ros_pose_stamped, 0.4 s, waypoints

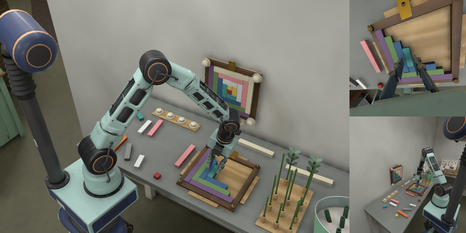R 430 -205 60, -3 18 -98, 18 -97 -18, 31. Base. Camera -401 -804 1205, 54 53 -65, 68 -73 -3
pose: {position: {x: 0.4299, y: -0.2048, z: 0.0597}, orientation: {x: -0.992, y: -0.090, z: 0.008, w: 0.092}}
gripper: {position: 0.0307}
base: {forward: 0.0000, left: 0.0000, turn_left: 0.000}

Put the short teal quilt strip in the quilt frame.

pose: {position: {x: 0.4333, y: -0.1628, z: 0.0831}, orientation: {x: -0.989, y: -0.116, z: 0.010, w: 0.089}}
gripper: {position: 0.0361}
base: {forward: 0.0000, left: -0.0002, turn_left: 0.000}
